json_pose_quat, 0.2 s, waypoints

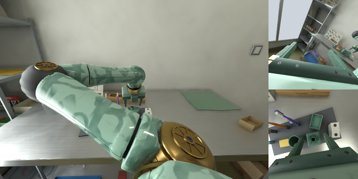R 267 -600 136, 17 -39 -90, -92 -40 0, 70. L 364 381 193, 74 -66 -12, -62 -74 26, 110. Base. Head -75 23. Camera 117 -89 444, 24 -89 -38, -96 -26 0
{"right": {"position": [0.267, -0.600, 0.136], "rotation": [0.122, 0.817, -0.534, 0.182], "gripper": 0.070}, "left": {"position": [0.364, 0.381, 0.193], "rotation": [0.318, 0.728, -0.170, 0.584], "gripper": 0.110}, "base": [0.000, 0.000, 0.000], "head": [-1.303, 0.395]}

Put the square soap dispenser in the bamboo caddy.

{"right": {"position": [0.269, -0.599, 0.105], "rotation": [0.120, 0.819, -0.531, 0.183]}, "base": [0.000, 0.000, 0.001]}
